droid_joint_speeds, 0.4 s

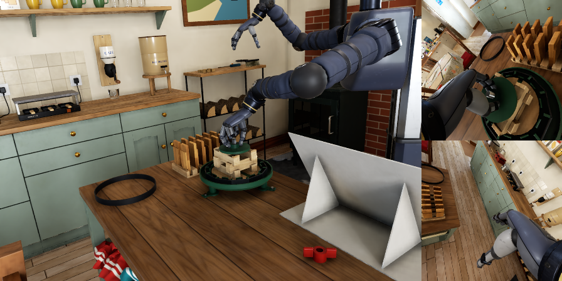R joints 80 57 -43 108 -111 102 -141, 531 -303 495, 0 0 -100, 100 0 0, 96, tips 15 -12 123, 21 106 124, 4 106 125, -13 107 122, -28 104 102. L joints 70 47 -92 112 33 -78 89, 537 201 171, 0 2 -100, -96 -27 0, 27, tips 15 -25 124, 24 -67 125, 6 -69 125, -10 -43 56, -22 -42 51. Torso joints 790. Base. Camera 361 1363 560, 21 -93 -30, -98 -20 -7

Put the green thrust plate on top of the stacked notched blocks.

[0.00, 0.00, 0.00, 0.00, 0.00, 0.00, 0.00, 0.00, 0.000, 0.000, 0.000, 0.000, 0.000, 0.000, 0.000, 0.000, 0.000, 0.000, 0.000, 0.000, 0.000, 0.000, 0.000, 0.01, 0.00, 0.00, 0.00, 0.01, 0.00, -0.01, 0.56, 0.000, 0.026, 0.001, 0.000, -0.028, 0.001, 0.000, -0.028, 0.002, 0.000, 0.002, 0.006, 0.000, 0.000, 0.000, 0.000, 0.000, 0.000, 0.000]
